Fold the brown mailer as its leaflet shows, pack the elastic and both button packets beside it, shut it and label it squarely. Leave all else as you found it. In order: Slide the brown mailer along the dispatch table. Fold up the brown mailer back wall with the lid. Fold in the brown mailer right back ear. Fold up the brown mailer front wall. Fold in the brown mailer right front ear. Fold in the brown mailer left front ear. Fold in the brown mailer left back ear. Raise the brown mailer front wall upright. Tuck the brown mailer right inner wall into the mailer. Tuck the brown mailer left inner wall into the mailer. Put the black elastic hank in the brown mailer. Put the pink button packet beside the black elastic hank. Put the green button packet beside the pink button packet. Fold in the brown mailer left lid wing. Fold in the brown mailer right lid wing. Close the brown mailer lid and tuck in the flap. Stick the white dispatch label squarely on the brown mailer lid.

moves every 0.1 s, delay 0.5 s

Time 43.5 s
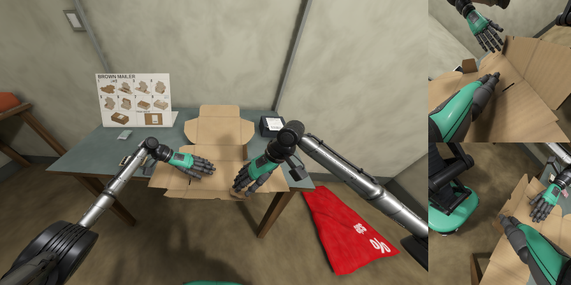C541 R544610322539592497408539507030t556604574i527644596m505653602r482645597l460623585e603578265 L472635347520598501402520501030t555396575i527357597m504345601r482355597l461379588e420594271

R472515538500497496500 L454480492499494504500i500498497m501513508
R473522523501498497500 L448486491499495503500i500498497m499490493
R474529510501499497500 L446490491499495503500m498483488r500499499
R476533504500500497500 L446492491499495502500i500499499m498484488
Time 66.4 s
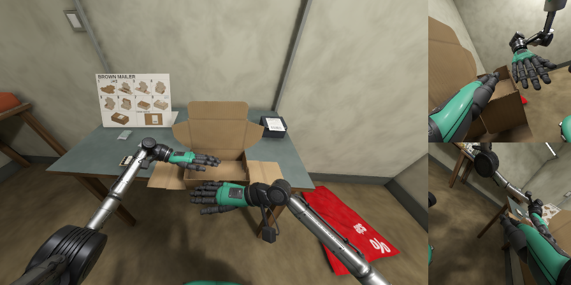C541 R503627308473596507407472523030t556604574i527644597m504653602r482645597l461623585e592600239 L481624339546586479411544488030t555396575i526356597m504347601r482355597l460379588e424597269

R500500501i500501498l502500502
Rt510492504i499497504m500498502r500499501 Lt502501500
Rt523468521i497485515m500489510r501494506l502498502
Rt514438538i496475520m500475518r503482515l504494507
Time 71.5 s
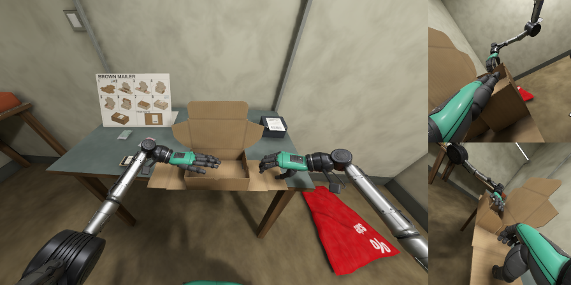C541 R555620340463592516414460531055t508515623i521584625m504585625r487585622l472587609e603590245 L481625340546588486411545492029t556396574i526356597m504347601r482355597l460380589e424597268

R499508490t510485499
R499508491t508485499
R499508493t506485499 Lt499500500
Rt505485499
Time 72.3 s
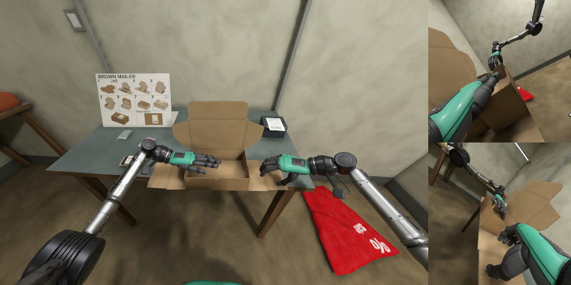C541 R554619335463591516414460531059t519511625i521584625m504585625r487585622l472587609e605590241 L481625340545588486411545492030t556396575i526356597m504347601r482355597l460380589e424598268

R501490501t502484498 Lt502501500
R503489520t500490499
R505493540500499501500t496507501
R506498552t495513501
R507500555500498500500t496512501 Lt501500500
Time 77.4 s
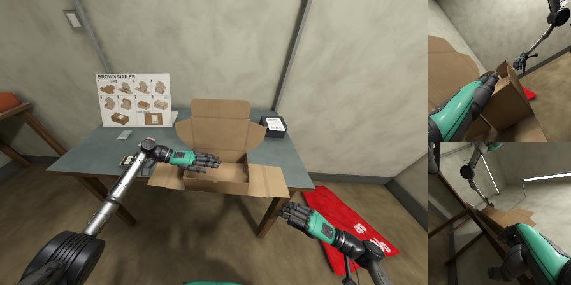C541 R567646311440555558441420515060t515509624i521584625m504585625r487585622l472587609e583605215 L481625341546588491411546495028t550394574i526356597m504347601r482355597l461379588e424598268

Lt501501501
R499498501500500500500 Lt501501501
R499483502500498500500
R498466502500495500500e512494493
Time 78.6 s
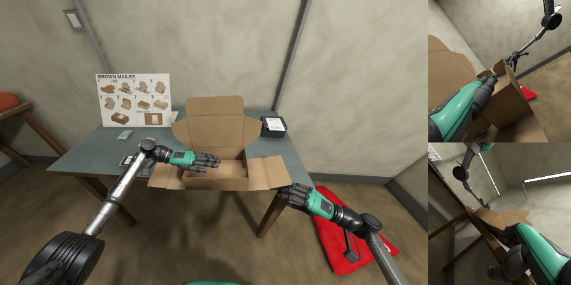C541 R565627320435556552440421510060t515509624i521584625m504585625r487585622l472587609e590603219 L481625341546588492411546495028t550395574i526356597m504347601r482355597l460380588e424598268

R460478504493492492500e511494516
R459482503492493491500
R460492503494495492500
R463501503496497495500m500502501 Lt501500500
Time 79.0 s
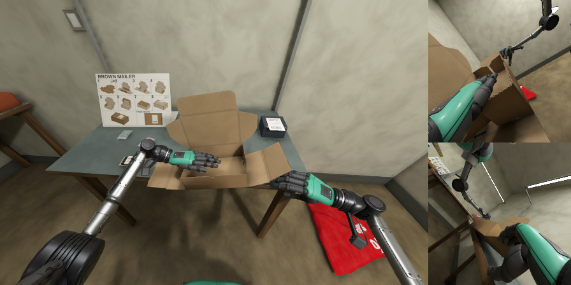C541 R556612321430558543437422502060t515509624i521584625m504584625r487584622l472587609e594601222 L481625341546588492411546495027t548394574i526356597m504347601r482355597l460379588e424598268

R471505502498499497500
R481506501498500498500m500508502
R502500501499500500500m500511503 Lt499500500
R524494501500500502500m500512503
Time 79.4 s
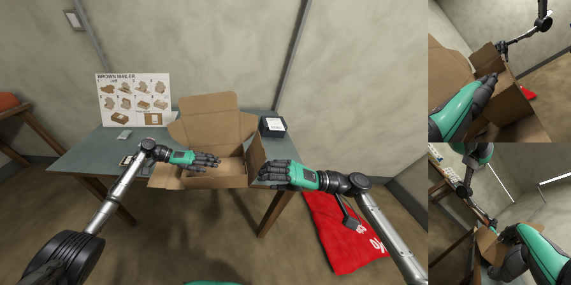C541 R540604322434569529428430502059t515509624i521584625m504583625r487585621l472587609e597598229 L481625341546588491411546496028t551395574i526356597m504347601r482355597l460379588e424597268

R543496499500500503500m500511502
R552503498499499502500
R554512498498498500500m499503500 Lt501500501
R552519499496498498500m499500499
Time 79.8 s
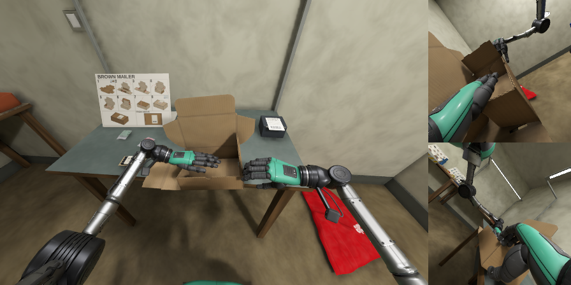C541 R530605322436573526426433504056t515509624i521584625m504577624r487584621l472587609e596599232 L481625341546588491411546496028t552395574i526356597m504347601r482355597l460379588e423598268

R550525499495497497500m499498499e514488507 Lt501501501
R546528501494496496500m500496499 Lt501501500
R534523506495497496500m500496500
R520514514495497497500 Lt503501500
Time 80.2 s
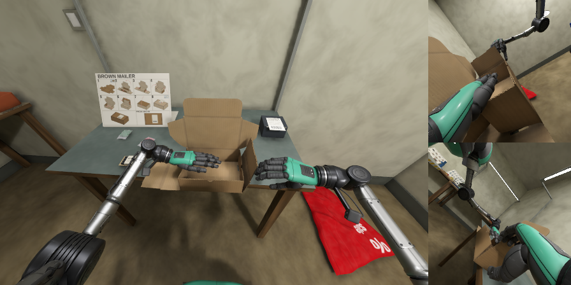C541 R548605321434571525428431503062t515509624i521584625m504590627r487585621l472587609e600596230 L481625341546588491411546496028t550394574i526356597m504347601r482355597l460379588e424598268

R510505531494496499500m500498500 Lt502501500l500501500
R507500545492496500500
R503498535494497500500 Ll500498497
Lt500499500
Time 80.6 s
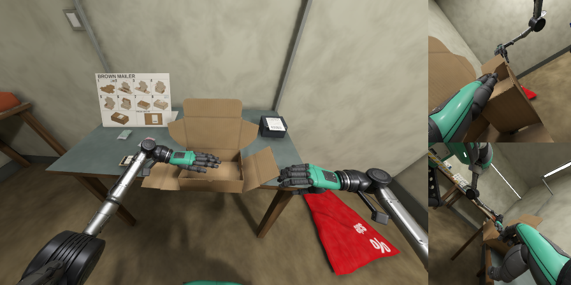C541 R567615321436575517425434505061t515509624i521584625m503587625r487585621l472587609e604592234 L481625341546588492411546496028t550395575i526356597m504347601r482355597l460379588e424598268

Lt501500500l499496495
Lt499500500
Lt501501500
hold
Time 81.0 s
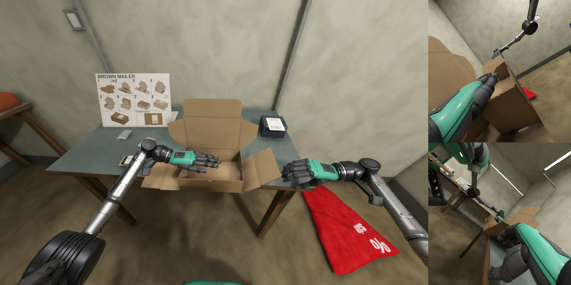C541 R571617333435576507424435507060t515509624i521584625m504585626r487585621l472587609e601588254 L481625341546589491411545496028t551395574i526356597m504347601r482355597l461382591e424598268

Lt502500500
Lt501500500
hold
L497508500
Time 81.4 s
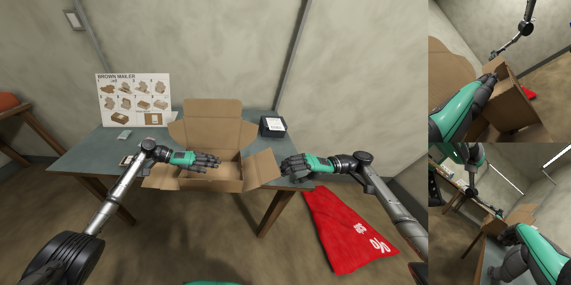C541 R571616334436576506424435506060t515509624i521584625m504585626r487585621l472587609e601588255 L481625341546589491411546496028t550395574i526356597m504347601r482355597l461380589e424598268

L494508501t500500499
L492508501
L493508502t499500500
L493509502t499500500
L494509502
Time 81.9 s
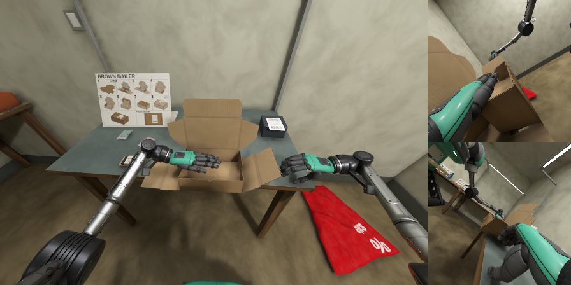C541 R571617334436576506424435507060t515509624i521584625m504585626r487585621l472587609e601588254 L481626341546588491411546496028t551395574i526356597m504347601r482355597l460380589e424598268

hold
L498509501
Lt500500501
hold
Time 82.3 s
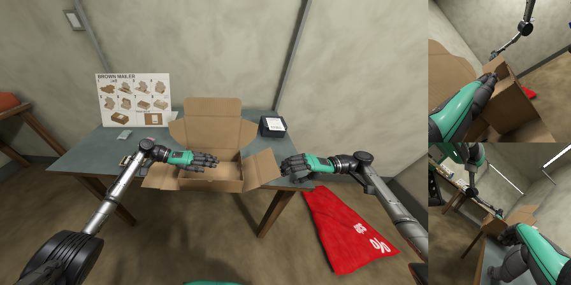C541 R571616335436576506424435507060t515509624i521584625m504585626r487585621l472587609e601588255 L479625342546589493411546497028t550394574i526356597m504347601r482355597l460380589e423597268

hold
R484493504500498501500 L499509500
R469486506500496502500 L499508498
R460480507500495503500 Lt501500500
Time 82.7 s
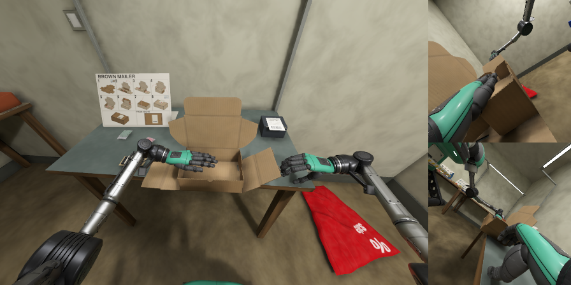C541 R571616335436576506424435507060t515509624i521584625m504585626r487585621l472587609e601588255 L478625342546589494411546497027t549394574i526356597m504347601r482355597l460380588e422597268

R461478506500496503500 L499509499
R463476504500498504500 Lt502501500
R467477502 Lt503502500
R479485501500500502500m501500500
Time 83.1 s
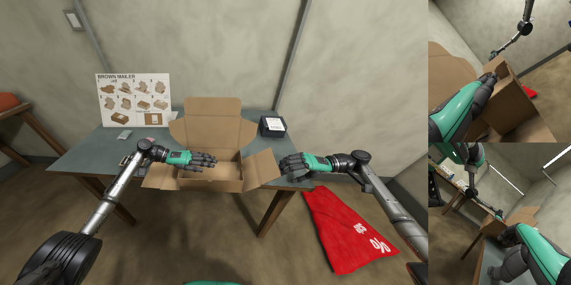C541 R565614335435575504425434504060t515509624i521584625m504584626r487585621l472587609e599589256 L478625342546589494411546497027t549394574i526356597m504347601r482355597l460379588e422597268

hold
R499500501 Lt503501501
Lt504501501
Lt501500500
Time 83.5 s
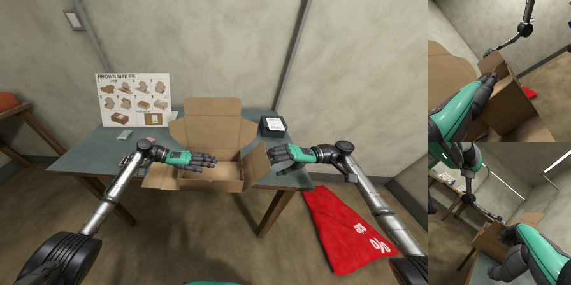C541 R550604337431573502427431502060t515509624i521584625m504584626r487585621l472587609e595591257 L478625342546589493411546497028t550395574i526356597m504347601r482355597l460379588e422597268

Rm500501499 Lt498499499l500498497
R499500502 Lt497499499
Lt496498499
R499500502m499501500
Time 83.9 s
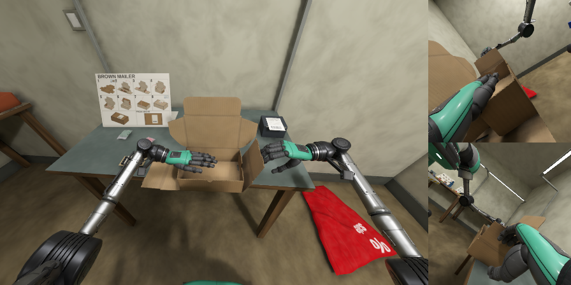C541 R548602337431572502428431501059t515509624i521584625m504584626r487585621l472587609e595592257 L478625342546589493411545497029t554396575i526356597m504347601r482355597l460379588e422597268

hold
hold
Rm500501501 Lt501501501
R493499502e501498501
R481497503500498498500 Lt502501501
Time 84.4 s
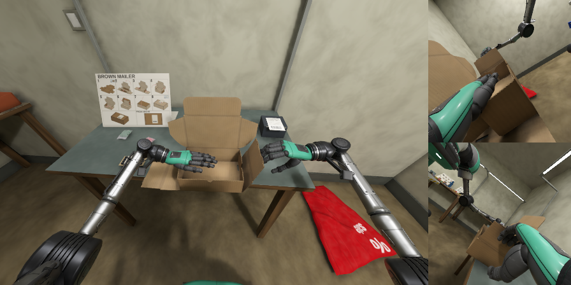C541 R548602337431572502428431501060t515509624i521584625m504584625r487585621l472587609e595592257 L478625342546589493411546497028t550394574i526356597m504347601r482355597l461379588e422597268

R473495503500497497500
R469494504500496496500
R469496503 Lt502501500
R470501502500502500500 Lt503501500
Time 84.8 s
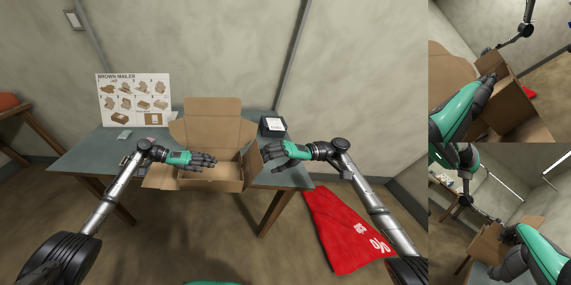C541 R547602337431572502428431501060t515509624i521584625m504585625r487585621l472587609e595592257 L478625342546589493411546497027t549394574i526356597m504347601r482355597l461379588e422597268

R473506500499504500500 Lt502501500
R476508500498504496500
R478509501496503491500 L499509499
R480510501495502487500i501501500 L499509498496499498500t502501500
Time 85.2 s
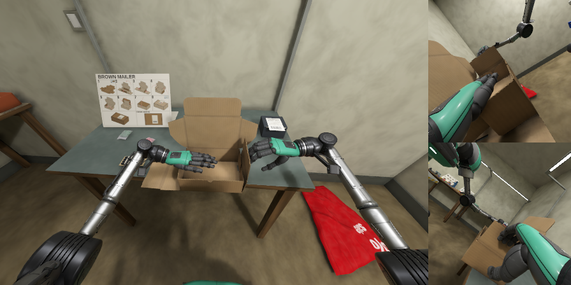C541 R535600338434575499425434498060t515509624i521584625m504585626r487585621l472587609e592592261 L478626342546589493411546497028t551395575i526356597m504347601r482355597l461379588e422597268

R485510502493500484500m500504501 L499509497494499498500t501501500
R490509502492499483500 L499510496493500499500
R494510502492498483500 L499510496494500499500t501500500
R496509503492498484500 L499511496494499499500
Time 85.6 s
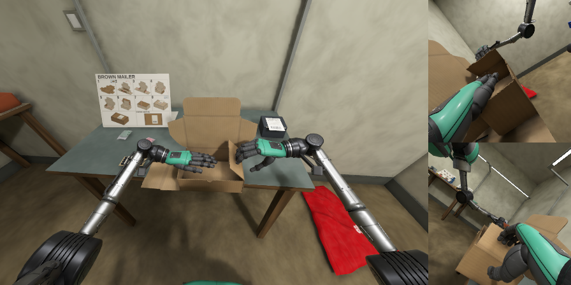C541 R525603338438578500422438504059t515509624i521584625m504582625r487585621l472587609e589594260 L477626342546589493411546497028t552395574i526356597m504347601r482355597l461379588e422597268

R498510503491498485500 L500511497494499498500
R501512503490498487500 Lt499499500
R505515503488498489500m501499500
R508517504487498491500m501498499 Lt498500499
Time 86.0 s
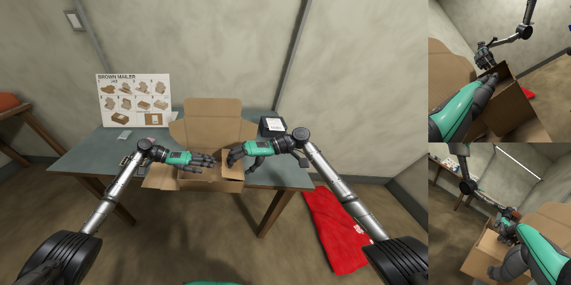C541 R522607338457590490410458508061t515509624i522584625m504586626r487585621l472587609e589590266 L477625341545589489411545495029t552396574i526356597m504347601r482355597l461379588e422597268

R507515504490498493500
R504510503495499496500m500498500r500498500 Lt501501500
Lt502500500
Rm499498500 Lt503501501
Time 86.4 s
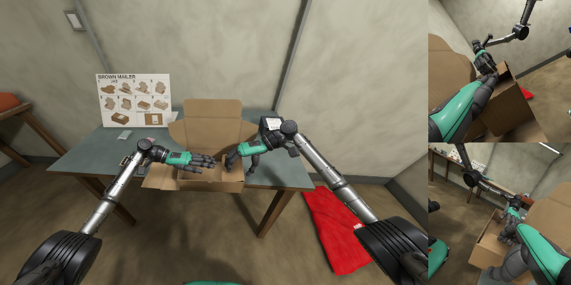C541 R523612338475594476403477509061t515509624i522584625m504587626r487586621l472587609e586586273 L477625340545588487411545494028t553395574i526356597m504347601r482355597l461379588e422597268

Rr500498501 Lt500500501
Rr500497501 Lt499500500l500501500
R499502501501499496500t500505500i499495500m499500500r500499500l500495500
R498503500504498490500m500501500 Lt499500499l499498497
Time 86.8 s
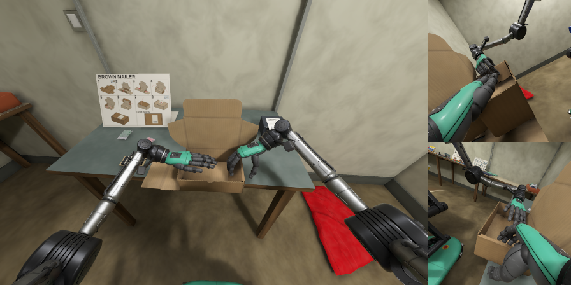C541 R525616338481593467402483510060t515509624i522584625m505585625r488586621l472587609e584584277 L477625340545588487411544494028t551395574i526356597m504347601r482355597l461379588e422597268

R496505500507496485500t500505500i500495500r500501500l500496500 Lt501500500l499496495
R496505499508496483500t500504500i500501500l500496500 Lt501500500
R496504500507496486500t499504500i500501500l500495500
R498504500504497490500t499504500 Lt501501500
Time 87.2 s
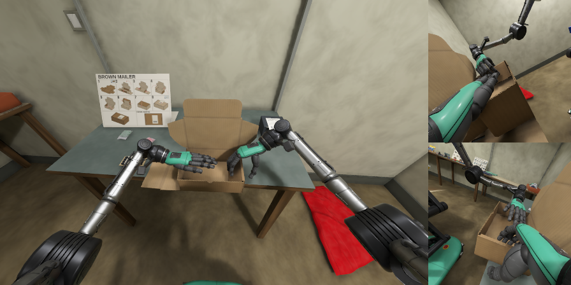C541 R525616338483593468402485509059t515510624i521583625m504584625r488585622l472585609e584584277 L477625340545588487411545494028t550395574i526356597m504347601r482355597l461381590e422597268

R499503501502499495500t500503500l500495500
Rt500503500l500501500 Lt501501500
Rt500503500
R500501501t500503500 Lt501500501
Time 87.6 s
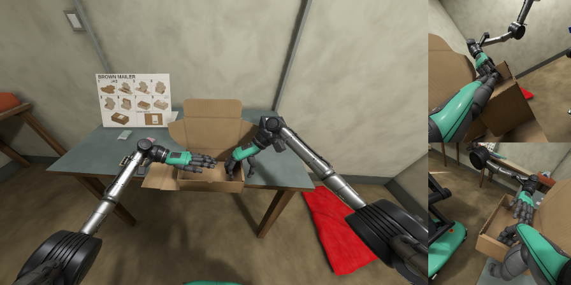C541 R524617338505597477400506503053t515516624i521583625m504585625r488586622l472579609e584582278 L477625340545588487411545494028t551394574i526356597m504347601r482355597l461380589e422597268

Rt500503500 Lt503501501
Rt500503500 Lt501500501
Rt500503500
Rt500503500 Lt499500500
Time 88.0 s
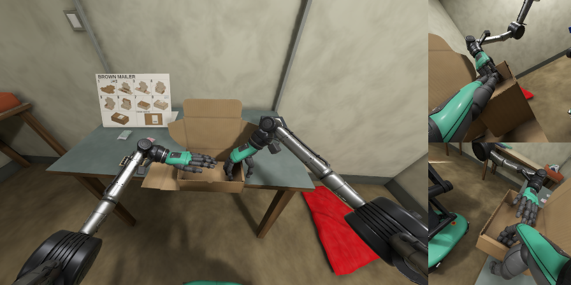C541 R524618338509597479401510502048t515521624i521583625m504586625r488586622l472578609e584581279 L477625340545588487411544494028t551395574i526356597m504347601r482355597l461380588e422597268

Rt500503500
Rt500503500 Lt500501500
Rt500503500
Rt500503500 Lt501500499
Rt500503500
Rt500503500
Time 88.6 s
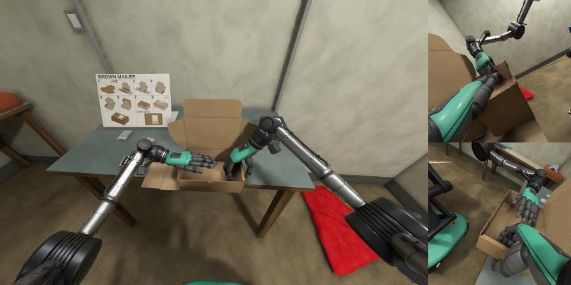C541 R524618338509597479400510503044t515525624i521583625m504586625r488586622l472579609e584581279 L477625340545588488411545494028t551395575i526356597m504347601r482355597l461380588e422597268

Lt501500500
Rt500502500
Rt499502500
Lt499500500
Rt500502500
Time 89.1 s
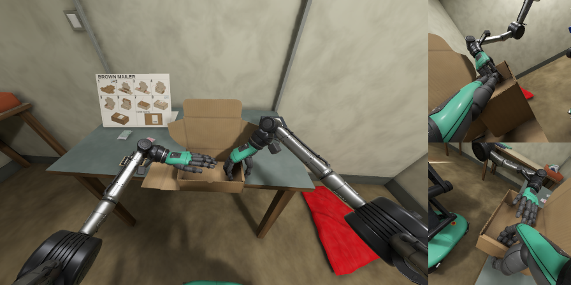C541 R524618338509597479400510503040t515529624i521583625m504586625r488586622l472579609e584581279 L477625340545588487411545494028t551395574i526356597m504347601r482355597l461379588e422597268

Rt500503500
hold
Rt500503500 Lt501500501
Rt501504498i500496500m500498500r500499500l500502500
Rt502519492i500488499m500494500r500497500
Rt504532483i499480497m500489498r500495500
Rt505535481i499479496m500489498r500494500l500499500 Lt501501500
R497500501500499500500t504533482i499481496m500492498r500494499l500498500 Lt502501500
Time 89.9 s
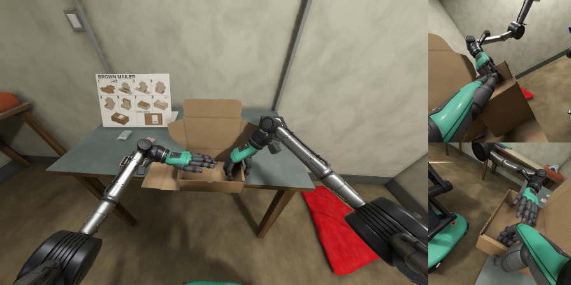C541 R524618338509597479400510503035t515534625i521583625m504586625r488586622l472579609e584581279 L477625340545588487411545494028t550395574i526356597m504347601r482355597l460379588e422597268

Rm500493499r500494499
Ri500481496r500494499l500498500 Lt499500500
Rl500498500 Lt499500500
Rr500496500l500498500
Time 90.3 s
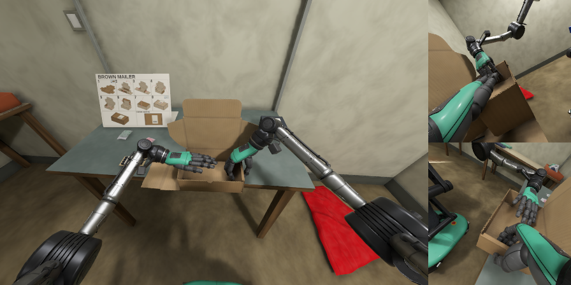C541 R525618338509597479401510503023t516540622i521577625m504579624r488582622l472580609e584581278 L477625340545588488411545494028t551394575i526356597m504347601r482355597l460379588e422597268

Rr500496500l500499500 Lt500499500
Rt504531483i499481495m500494499l500498500 Ll500501500
Rm500494499r500496500 Lt499499500
Rt503526486i500481495m500494499r500496499l500498500 L499510499t499500500l500498497
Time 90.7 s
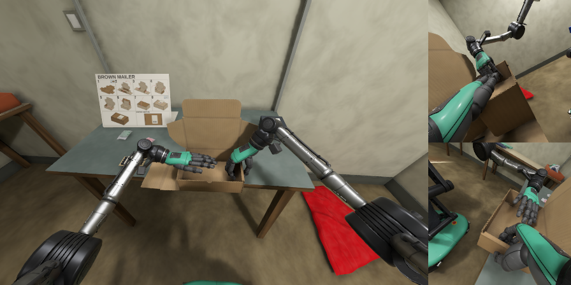C541 R525618338509597479401510502019t516542622i521575625m504576624r488576621l473578609e584581279 L477625340545588487411544494028t551395574i526356597m504347601r482355597l460379588e422597268

Ri500482495m500496499r500496500l500498500 Lt503502500l499496495
Ri500481495m500495499r500496500l500498500
Rt502523487l500498500
Ri499481494r500495499l500498500 Lt503501500
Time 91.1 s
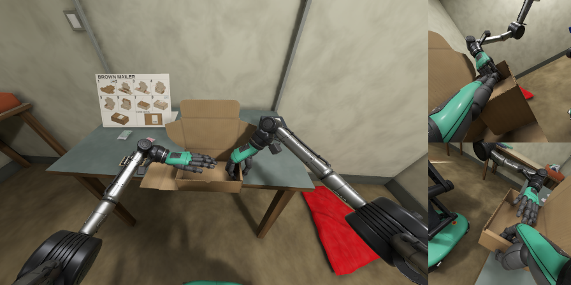C541 R525618338509597479401510502005t516551619i521570624m504572624r488573621l473576609e584581278 L477626340545588487411544493027t551394574i526356597m504347601r482355597l461381589e422597268

Rt503525486m501495498l500498500
Ri499480494l500498500
Rm500494498l500498500 Lt501500500
Lt499500500
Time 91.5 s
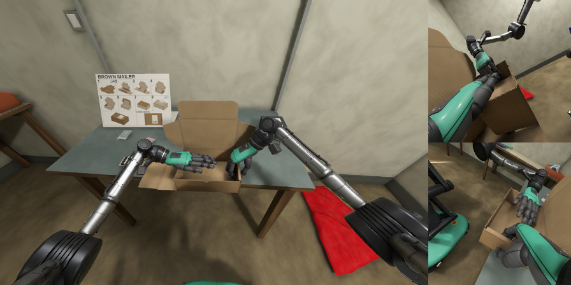C541 R525618337509597479401510502004t516551620i521570625m504571624r488570621l473573609e584581278 L477625340545588487411544493029t552395574i526356597m504347601r482355597l460380589e422597268

Rt502526485i500479493m500493498r501495499l500498500 Lt498499500
hold
hold
L499509499
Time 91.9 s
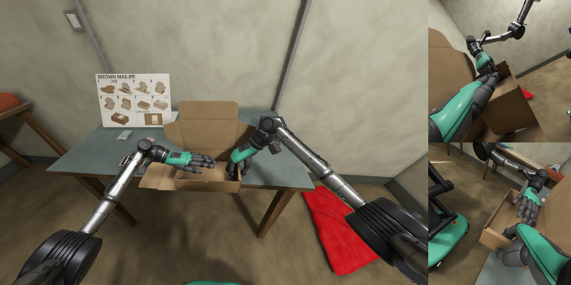C541 R525618337510597479401510502004t516550621i520569625m504570624r487570621l473571609e584581278 L477626340545588486411544493029t554396574i526356597m504347601r482355597l460380588e422597268

Rt501519490i500484495m500495498l500501500 L498503500
R498499501499500501500t500513494i500488497m500497499r500496499 L497497500
R498499500495499504500t499509496i500490497m500498499r500497499 L496490501
R500500499490498508500t499507498i500491498m500499500 L497487501498500498500t502501500
R502501498486498511500t499506498i500492498m500500499r500498499 L498490501t504501500
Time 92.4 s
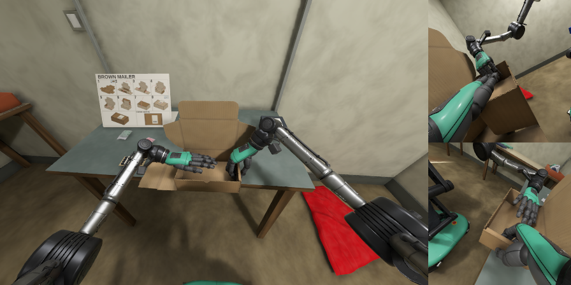C541 R525618338510597479401510502004t516550621i521569625m504570624r488569621l473569609e584581279 L477626340545588487411544493028t551395574i526356597m504347601r482355597l460380588e422597268

R503501498485498511500r500499500l500499500
R502502498487497510500t499506498
R501504498489497509500t499505498i500493498m500501501
R501506498493499506500t499504498 Lt501501500
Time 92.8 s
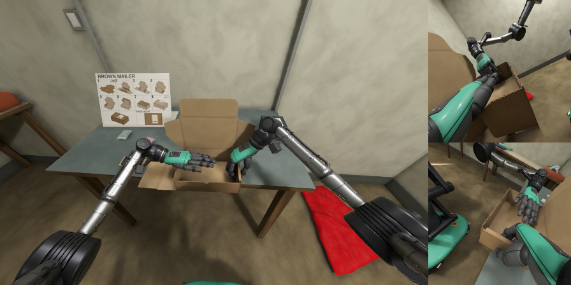C541 R524618337506597475400507500005t516549622i521569625m504570624r488569621l473570609e582581279 L477623340546588485411545492028t551395574i526356597m504347601r482355597l460380588e422597268

R501510498i500494498
R501514499t500505498i500495499 Lt500500501
R501516499
R501516499t501508497 Lt499499500
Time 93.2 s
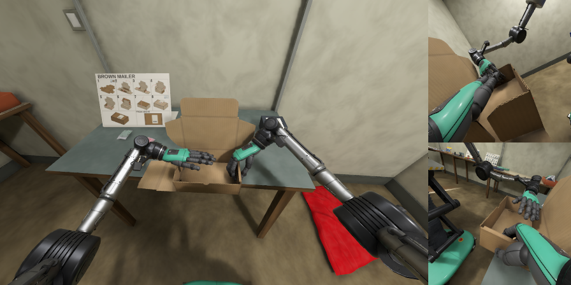C541 R525619336493590457400491497006t515549623i521570625m504570623r488568621l473569609e577580282 L476621340547587484411546492029t556396574i526356597m504347601r482355597l460380588e421596268

R502515498i499496499
hold
Lt501500500
hold
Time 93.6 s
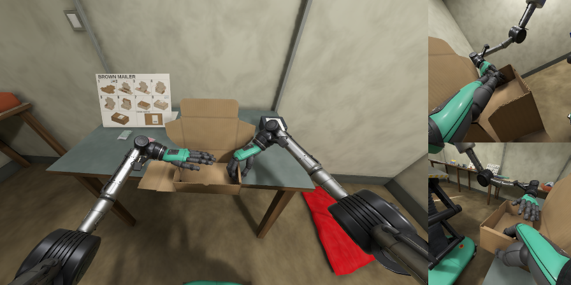C541 R524619336489589456401486496007t516548623i521569625m504571624r488568621l473569609e577581283 L476621340547587485412546492030t556397575i526356597m504347601r482355597l460379588e422596269

hold
Lt499500500
Rt499507497 Lt498499500
L500501503t499500500
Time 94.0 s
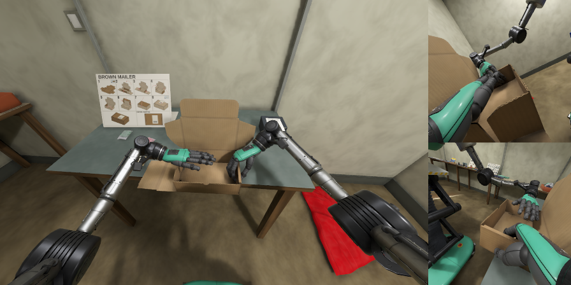C541 R524620337489590457401486496007t517549623i521569625m504571624r488568621l473569609e577581283 L476621340547587485412546492029t556396574i526356597m504347601r482355597l460379588e422596269

hold
L501501503
hold
L500501502
R501512498t499505498i500497499 L498500500t499499500
R501507498t500502499i500499500 L490496493501499500500
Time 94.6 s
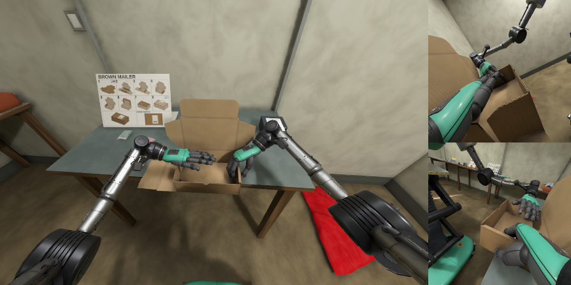C541 R524620337489590458401486495007t517549622i521570625m504571624r488568621l473569609e577581283 L476621340547587485412546492029t556396574i526356597m504347601r482355597l460379588e422596269

R501502498t500499500i500501500m500501500r500501500l500501500 L481492483503497500500l500501500
R501500498t500499500i500501500m500502500r500502500l500502500 L476492470506494500500
R501498498t500498500i500502500m500503500r500503500l500503500 L475494459508492500500t501501500l500498497
R500499498500502498500t500498500i500502500m500503500r500503500l500503500 L476496453509491500500
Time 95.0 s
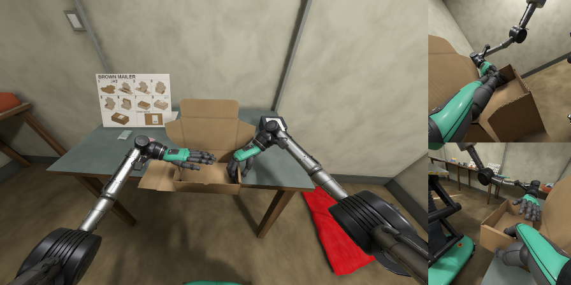C541 R524620337489590457401486495007t517549622i521570625m504571624r488568621l473569609e577581283 L476621340547587485412546492030t556396574i526356597m504347601r482355597l460379588e422596269

R499500498506502498500t500492500i500506500m500506500r500506500l500506500e511502493 L475498453508491500500t500501500
R498501498512503497500t499478502i500511501m500511501r500511500l500510500 L470504460506492498500t500499500l499497496
R496501498516504497500t499470502i500516501m500515501r500514500l500514500 L463511467503494497500
R495502498518505497500t499470501i500518500m500518501r500517500l501513499 L459516473501495495500
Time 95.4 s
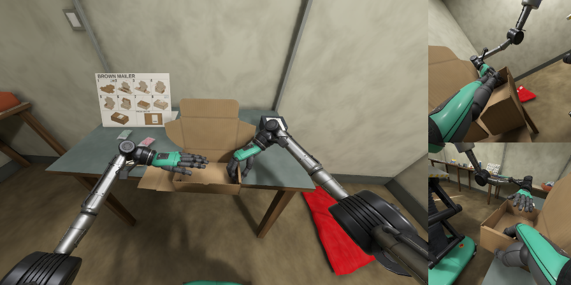C541 R524619335490589455401487496011t517547623i521572625m504573624r488569621l472571609e577581282 L468618329547588495412546489029t555396574i526356597m504347601r482355597l461381590e413600252

R495501498519505497500t499478500i500514500m500514500r500514500l501510498 L457518475501495495500
R495501498519505497500i500507500m500507500r500507500l501504499 L456519476501495495500
R495501498518504497500t500494500i500500499m500501500r500501500l500500501 L459518477500495495500
R497501499512503498500i500497500m500497500r500497500l500498501 L474512485
